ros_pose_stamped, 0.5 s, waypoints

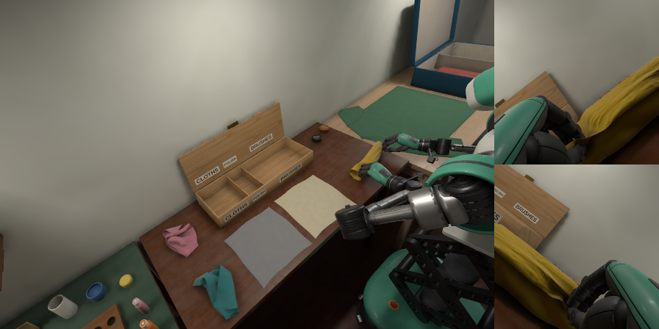R 444 -207 842, 66 22 -72, 68 23 70, 0, tips 15 46 122, 21 57 125, 4 56 124, -13 51 122, -27 53 110. L 420 -3 841, 68 -9 -72, -72 8 -69, 0, tips 15 -45 122, 20 -58 125, 4 -55 124, -12 -52 122, -27 -54 109. Base. Camera 17 835 1692, 66 -39 -65, -61 -78 -15
right_pose: {position: {x: 0.4437, y: -0.2066, z: 0.8424}, orientation: {x: 0.540, y: 0.754, z: 0.305, w: 0.219}}
right_gripper: {position: 0.0000}
right_thumb: {thumb_x: 0.0153, thumb_y: 0.0463, thumb_z: 0.1216}
right_index: {index_x: 0.0215, index_y: 0.0572, index_z: 0.1254}
right_middle: {middle_x: 0.0040, middle_y: 0.0557, middle_z: 0.1242}
right_ring: {ring_x: -0.0126, ring_y: 0.0513, ring_z: 0.1220}
right_little: {little_x: -0.0275, little_y: 0.0532, little_z: 0.1096}
left_pose: {position: {x: 0.4200, y: -0.0027, z: 0.8413}, orientation: {x: -0.618, y: 0.693, z: -0.281, w: 0.242}}
left_gripper: {position: 0.0000}
left_thumb: {thumb_x: 0.0152, thumb_y: -0.0454, thumb_z: 0.1218}
left_index: {index_x: 0.0203, index_y: -0.0577, index_z: 0.1253}
left_middle: {middle_x: 0.0038, middle_y: -0.0546, middle_z: 0.1236}
left_ring: {ring_x: -0.0124, ring_y: -0.0520, ring_z: 0.1217}
left_little: {little_x: -0.0271, little_y: -0.0536, little_z: 0.1094}
base: {forward: 0.0000, left: 0.0000, turn_left: 0.000}

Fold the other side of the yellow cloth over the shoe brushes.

right_pose: {position: {x: 0.4437, y: -0.2066, z: 0.8384}, orientation: {x: 0.540, y: 0.752, z: 0.307, w: 0.220}}
right_thumb: {thumb_x: 0.0174, thumb_y: 0.0593, thumb_z: 0.1157}
right_index: {index_x: 0.0204, index_y: 0.0460, index_z: 0.1213}
right_middle: {middle_x: 0.0046, middle_y: 0.0525, middle_z: 0.1230}
right_ring: {ring_x: -0.0126, ring_y: 0.0522, ring_z: 0.1220}
right_little: {little_x: -0.0274, little_y: 0.0531, little_z: 0.1096}
left_pose: {position: {x: 0.4213, y: -0.0011, z: 0.8373}, orientation: {x: -0.618, y: 0.693, z: -0.281, w: 0.244}}
left_thumb: {thumb_x: 0.0169, thumb_y: -0.0578, thumb_z: 0.1165}
left_index: {index_x: 0.0198, index_y: -0.0446, index_z: 0.1203}
left_middle: {middle_x: 0.0040, middle_y: -0.0519, middle_z: 0.1225}
left_ring: {ring_x: -0.0125, ring_y: -0.0519, ring_z: 0.1217}
left_little: {little_x: -0.0270, little_y: -0.0536, little_z: 0.1094}
base: {forward: 0.0002, left: 0.0005, turn_left: 0.000}
